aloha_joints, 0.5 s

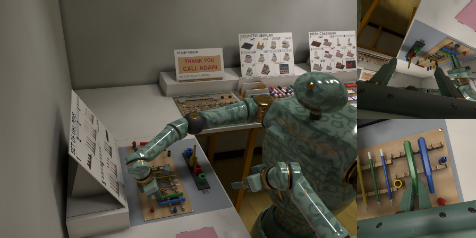R joints 99 18 -101 38 -112 124 170, 600 -222 22, -41 11 -91, 25 97 0, 10. L joints 91 38 -65 130 115 -76 21, 385 -7 197, -2 -71 -71, 100 -2 0, 80. Torso joints 219. Base. Camera 990 510 901, -45 -72 -53, -87 50 5
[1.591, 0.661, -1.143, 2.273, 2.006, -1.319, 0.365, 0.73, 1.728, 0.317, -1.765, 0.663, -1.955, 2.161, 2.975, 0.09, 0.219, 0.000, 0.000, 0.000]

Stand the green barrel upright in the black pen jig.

[1.591, 0.660, -1.143, 2.273, 2.006, -1.319, 0.366, 0.73, 1.804, 0.385, -1.769, 0.787, -1.931, 2.226, 2.881, 0.06, 0.220, 0.000, 0.000, 0.000]
